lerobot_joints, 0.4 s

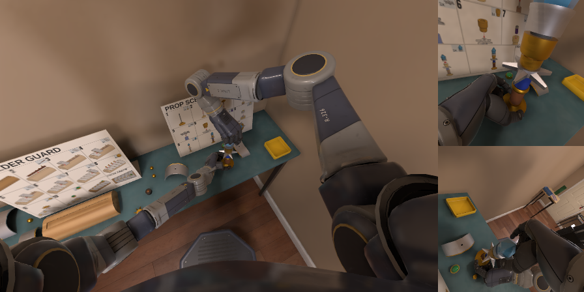R joints 1 87 -114 53 -74 107 5, 473 -95 1023, 0 -1 -100, -71 -71 0, 34, tips 15 13 124, 15 80 125, 6 44 74, -10 40 66, -21 39 60. L joints 20 18 -78 59 -40 -16 126, 477 -90 814, 14 -71 -69, -98 -19 -1, 29, tips 22 -16 125, 18 -76 125, 6 -45 63, -10 -43 56, -22 -42 51. Torso joints 724. Base. Camera 98 -7 1572, 53 -7 -84, -12 -99 0
{"right_j1.pos": 0.6, "right_j2.pos": 87.1, "right_j3.pos": -113.7, "right_j4.pos": 52.7, "right_j5.pos": -74.3, "right_j6.pos": 106.6, "right_j7.pos": 5.3, "right_grip.pos": 35, "right_thumb_x.pos": 15.0, "right_thumb_y.pos": 13.2, "right_thumb_z.pos": 124.4, "right_index_x.pos": 15.1, "right_index_y.pos": 80.4, "right_index_z.pos": 125.0, "right_middle_x.pos": 5.9, "right_middle_y.pos": 43.6, "right_middle_z.pos": 74.3, "right_ring_x.pos": -10.1, "right_ring_y.pos": 40.2, "right_ring_z.pos": 65.7, "right_little_x.pos": -21.1, "right_little_y.pos": 39.2, "right_little_z.pos": 59.6, "left_j1.pos": 20.1, "left_j2.pos": 17.7, "left_j3.pos": -77.9, "left_j4.pos": 59.1, "left_j5.pos": -39.7, "left_j6.pos": -15.6, "left_j7.pos": 126.1, "left_grip.pos": 31, "left_thumb_x.pos": 21.9, "left_thumb_y.pos": -15.8, "left_thumb_z.pos": 124.7, "left_index_x.pos": 17.7, "left_index_y.pos": -75.7, "left_index_z.pos": 125.1, "left_middle_x.pos": 6.3, "left_middle_y.pos": -44.7, "left_middle_z.pos": 62.6, "left_ring_x.pos": -10.4, "left_ring_y.pos": -43.1, "left_ring_z.pos": 55.8, "left_little_x.pos": -22.0, "left_little_y.pos": -41.8, "left_little_z.pos": 51.1, "t1.pos": 724.3, "forward.pos": 0.0, "left.pos": 0.0, "turn_left.pos": 0.0}

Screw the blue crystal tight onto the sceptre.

{"right_j1.pos": 0.6, "right_j2.pos": 87.0, "right_j3.pos": -113.7, "right_j4.pos": 52.1, "right_j5.pos": -74.5, "right_j6.pos": 106.8, "right_j7.pos": 5.0, "right_grip.pos": 28, "right_thumb_x.pos": 15.0, "right_thumb_y.pos": 17.7, "right_thumb_z.pos": 124.4, "right_index_x.pos": 15.1, "right_index_y.pos": 75.9, "right_index_z.pos": 125.0, "right_middle_x.pos": 5.8, "right_middle_y.pos": 43.6, "right_middle_z.pos": 74.3, "right_ring_x.pos": -10.0, "right_ring_y.pos": 40.6, "right_ring_z.pos": 65.5, "right_little_x.pos": -20.8, "right_little_y.pos": 39.3, "right_little_z.pos": 59.0, "left_j1.pos": 17.5, "left_j2.pos": 18.1, "left_j3.pos": -76.6, "left_j4.pos": 56.8, "left_j5.pos": -39.9, "left_j6.pos": -16.0, "left_j7.pos": 127.5, "left_grip.pos": 15, "left_thumb_x.pos": 16.1, "left_thumb_y.pos": -31.6, "left_thumb_z.pos": 122.4, "left_index_x.pos": 16.2, "left_index_y.pos": -65.3, "left_index_z.pos": 123.9, "left_middle_x.pos": 6.3, "left_middle_y.pos": -44.7, "left_middle_z.pos": 62.6, "left_ring_x.pos": -10.6, "left_ring_y.pos": -43.4, "left_ring_z.pos": 55.6, "left_little_x.pos": -21.4, "left_little_y.pos": -41.1, "left_little_z.pos": 51.2, "t1.pos": 723.3, "forward.pos": 0.1, "left.pos": 0.1, "turn_left.pos": 0.0}
